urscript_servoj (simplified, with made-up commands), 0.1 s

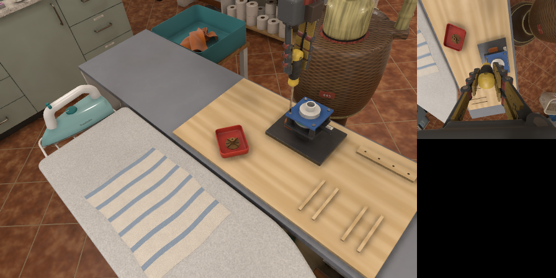R joints 9 1 23 92 0 65 -67, 549 -80 292, -1 1 -100, -85 53 1, 31. Torso joints 243. Camera 1192 33 747, -56 -35 -75, -41 90 -12
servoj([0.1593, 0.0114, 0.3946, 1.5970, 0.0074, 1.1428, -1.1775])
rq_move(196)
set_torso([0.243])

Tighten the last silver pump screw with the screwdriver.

servoj([0.1579, 0.0111, 0.3951, 1.5956, 0.0067, 1.1398, -1.7256])
rq_move(213)
